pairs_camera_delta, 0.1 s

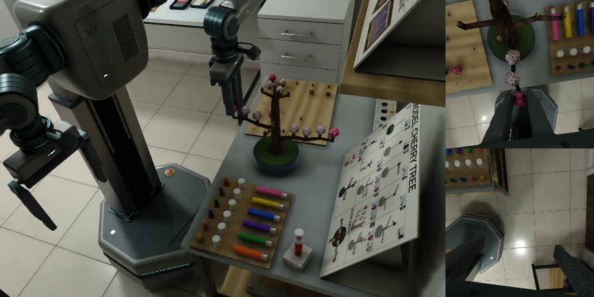R -306 106 766, 11 70 71, -55 63 -54, 128. L 28 -119 1063, 12 71 70, -36 68 -63, 25. Camera 868, -11 -70 -71

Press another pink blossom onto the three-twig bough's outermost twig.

R: position x=+0 y=+0 z=+0 rotation rx=-0.1 ry=+0.0 rz=+0.0 | L: position x=+0 y=+7 z=+8 rotation rx=-0.6 ry=+0.9 rz=-0.9 grip=-25
